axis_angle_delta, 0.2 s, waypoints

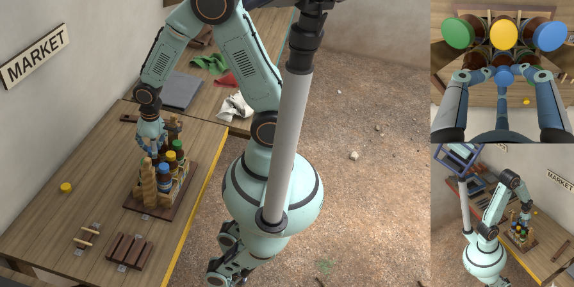R 361 24 175, -1 -1 -100, 48 88 -2, 28, tips 0 -19 145, 21 12 146, -20 11 146. Base. Camera -21 805 1041, 15 -71 -69, -96 -28 8

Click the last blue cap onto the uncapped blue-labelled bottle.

position: -0.1 0.0 -0.3; rotation: -0.44 -0.90 -0.05 0.1; gripper: 3.1; thumb: 0.0 -0.3 0.0; index: 0.2 0.2 0.0; middle: -0.3 0.1 0.0
base: 0.0 0.0 0.0
